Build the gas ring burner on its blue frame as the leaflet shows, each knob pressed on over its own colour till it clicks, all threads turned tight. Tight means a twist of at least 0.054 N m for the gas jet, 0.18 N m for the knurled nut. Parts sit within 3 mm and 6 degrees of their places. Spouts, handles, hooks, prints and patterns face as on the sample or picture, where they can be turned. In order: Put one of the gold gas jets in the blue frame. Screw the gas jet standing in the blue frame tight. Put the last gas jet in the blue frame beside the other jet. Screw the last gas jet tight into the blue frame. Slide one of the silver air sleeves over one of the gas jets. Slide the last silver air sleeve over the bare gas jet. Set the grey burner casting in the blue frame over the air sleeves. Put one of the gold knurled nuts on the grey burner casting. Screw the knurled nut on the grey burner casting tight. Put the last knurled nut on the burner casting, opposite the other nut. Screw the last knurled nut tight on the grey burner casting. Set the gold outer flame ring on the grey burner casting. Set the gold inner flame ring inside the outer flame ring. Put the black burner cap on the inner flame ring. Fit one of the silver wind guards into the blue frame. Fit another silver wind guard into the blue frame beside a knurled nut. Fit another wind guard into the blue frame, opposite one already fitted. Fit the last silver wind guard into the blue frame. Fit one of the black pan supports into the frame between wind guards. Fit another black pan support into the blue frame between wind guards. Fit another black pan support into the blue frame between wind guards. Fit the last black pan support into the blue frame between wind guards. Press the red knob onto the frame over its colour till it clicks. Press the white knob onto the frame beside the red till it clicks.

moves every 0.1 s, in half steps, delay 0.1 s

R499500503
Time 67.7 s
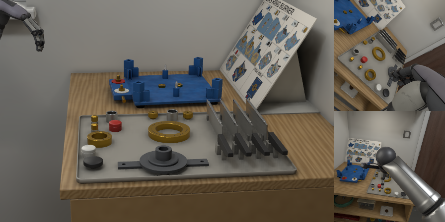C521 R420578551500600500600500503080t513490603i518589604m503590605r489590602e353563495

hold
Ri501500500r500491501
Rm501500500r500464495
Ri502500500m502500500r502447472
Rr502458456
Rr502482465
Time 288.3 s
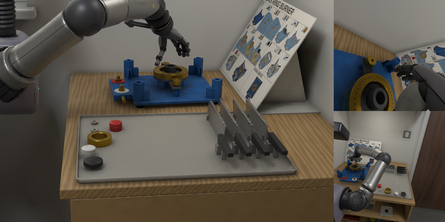C521 R504613648503600500556498583080t512476596i518603596m503603598r489603594e455563563

B450510499
R492496501 B444511499
B444511500
B451510500
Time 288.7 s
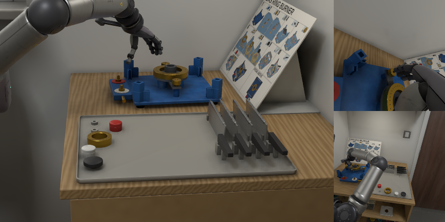C521 R481612649504600500557498582080t512476596i518603596m503603598r489603594e435563564

B462508499
B476505499
hold
hold
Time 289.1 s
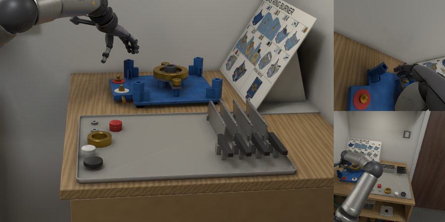C521 R466612650504600500557498582080t512476596i518603596m503603598r489603594e417563565

hold
hold
hold
hold
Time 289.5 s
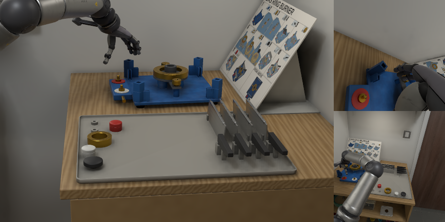C521 R467612650504600500557498582080t512476596i518603596m503603598r489603594e418563565

hold
R499490487500498500500
R497482468500496500500
R497480436500492500500
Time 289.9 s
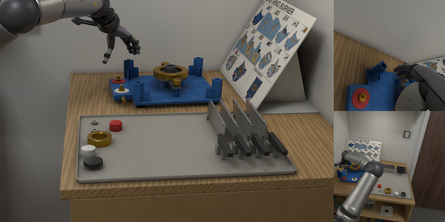C521 R467612649504600500556498583080t512476596i518603596m503603598r489603594e418563565

R495490406500488500500
R496500382499486503500
R495508370499484503500e472552393
R495510365499484503500
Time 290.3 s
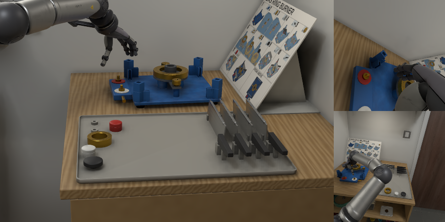C521 R466610630503600500550498587080t512476596i518603596m503603598r489603594e413568548

R494512363499482503500
R495512361499482503500
R493512362498482501500
R494516363498484501500
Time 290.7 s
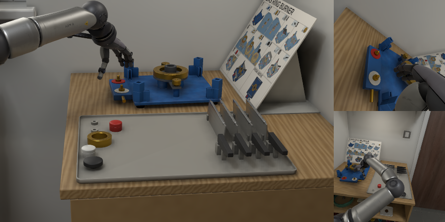C521 R466612610502600501542498591080t512476596i518603596m503603598r489603594e408576536

R494518363498484501500
R495520365499484503500
R497522364499482503500
R497524364499482503500
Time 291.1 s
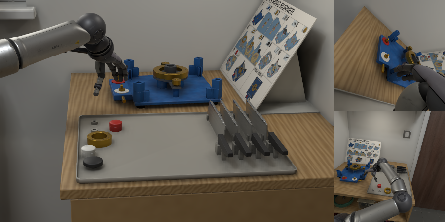C521 R465616584501600501532499595080t512476596i518603596m503603598r489603594e398587523

R495524365498482501500
R495522370498484501500
R495520376498486501500
R496516399498488501500
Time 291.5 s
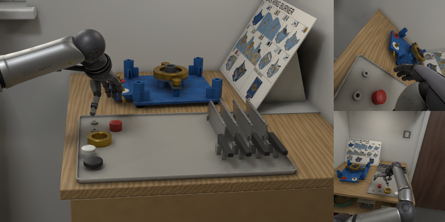C521 R464620561501600501522499597080t512476596i518603596m503603598r489603594e392593519

R497514425499490503500
R497508458
R498502481
hold
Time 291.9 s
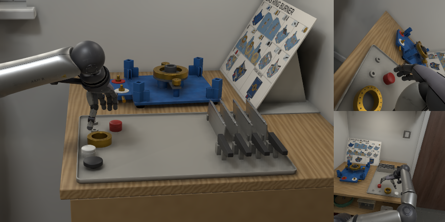C521 R463622551500600501518499598080t512476596i518603596m503603598r489603594e391595518

hold
hold
hold
hold
R501498502
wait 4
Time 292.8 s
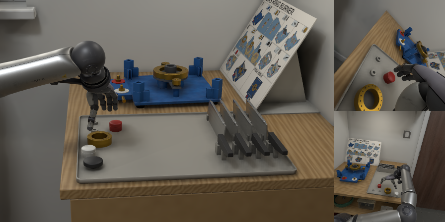C521 R464622551500600500518500598080t512476596i518602596m503603598r489603594e391595518

Rt500501501i500498502r500499501
Rt500505504i501494505m501496503r500484505
Rt501509506i502490507m501492506r501447496
Rt502511506i502489506m502489506r502437473
Rt500509504i501492504m501491505r502455458
Rr502483470
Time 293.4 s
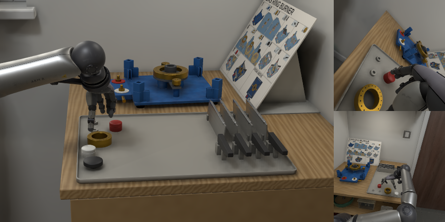C521 R464622551500600500518500598080t513484601i520593602m505595603r490551589e391595518

hold
Rm500499500r500499495
R501500502t500504501i500496501m500495500r500500496
R502510504t500505501i500495501m500495500
